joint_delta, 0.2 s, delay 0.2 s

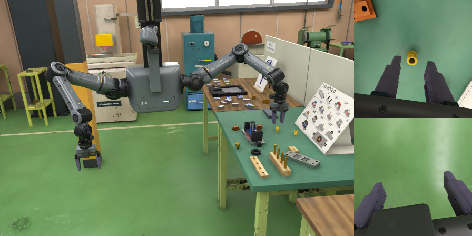R joints -36 127 8 124 -46 7 142, 363 -393 782, 0 0 -100, 0 -100 0, 94. L joints 18 122 -49 93 -61 29 78, 239 710 886, 0 0 -100, 8 100 0, 38. Torso joints 269. Base. Camera 1799 -88 1574, -93 11 -36, 14 99 -4

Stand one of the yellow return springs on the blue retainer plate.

L493494490503520492510500 B500500500
